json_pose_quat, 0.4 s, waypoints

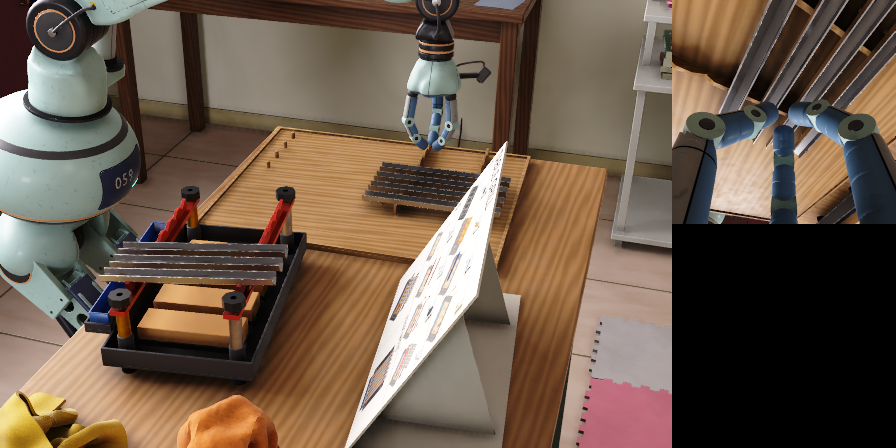R 642 49 888, 1 -10 -100, 4 -99 10, 11, tips 0 -14 146, 11 6 147, -12 7 147. Base. Camera 997 -1479 1585, -29 83 -48, 95 33 -1
{"arm": {"position": [0.642, 0.049, 0.888], "rotation": [0.049, 0.999, 0.021, 0.006], "gripper": 0.011, "thumb": [0.000, -0.014, 0.146], "index": [0.011, 0.006, 0.147], "middle": [-0.012, 0.007, 0.147]}, "base": [0.000, 0.000, 0.000]}

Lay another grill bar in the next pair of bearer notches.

{"arm": {"position": [0.660, 0.091, 0.861], "rotation": [0.044, 0.999, 0.014, 0.002], "index": [0.012, 0.007, 0.147]}}
